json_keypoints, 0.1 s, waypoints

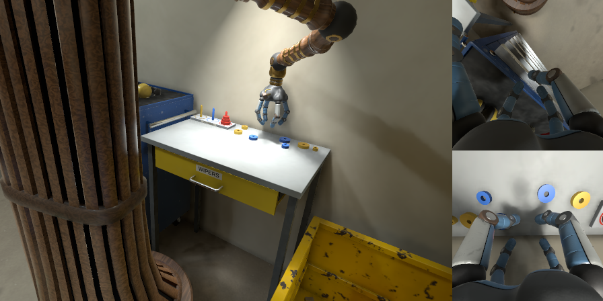R 655 -422 947, -1 0 -100, 87 50 0, 70, tips 0 -35 179, 35 0 179, 0 55 179, -54 0 179. L 398 338 1033, 0 0 -100, -99 14 0, 20, tips 0 14 179, 140 0 161, 0 -26 179, -45 0 179. Base. Camera -623 -560 1342, 88 24 -41, 30 -95 8
{"right": {"points": [656.1, -422.5, 1066.8, 616.5, -444.9, 946.9, 694.4, -399.9, 946.6], "thumb": [0.0, -35.0, 179.4], "index": [34.5, 0.1, 179.2], "middle": [0.2, 54.5, 179.1], "ring": [-54.3, 0.0, 178.7]}, "left": {"points": [397.9, 337.8, 1153.5, 378.2, 340.6, 1033.4, 418.1, 335.0, 1033.5], "thumb": [0.0, 14.3, 178.7], "index": [139.8, -0.1, 160.9], "middle": [0.0, -25.6, 179.3], "ring": [-44.6, 0.1, 178.9]}, "base": [0.0, 0.0, 0.000]}

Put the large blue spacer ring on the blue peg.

{"right": {"points": [642.7, -476.1, 1055.2, 604.3, -497.8, 935.0, 681.7, -453.2, 935.4], "thumb": [0.0, -34.9, 179.4], "index": [33.8, 0.1, 179.2], "middle": [0.2, 54.5, 179.4], "ring": [-54.6, 0.0, 179.4]}, "left": {"points": [398.1, 338.6, 1153.2, 377.9, 341.3, 1033.2, 418.7, 335.6, 1033.3], "thumb": [0.0, 13.8, 178.7], "index": [139.9, -0.1, 160.9], "middle": [0.9, -26.0, 179.6], "ring": [-45.0, 0.1, 179.5]}, "base": [0.5, 0.2, 0.000]}
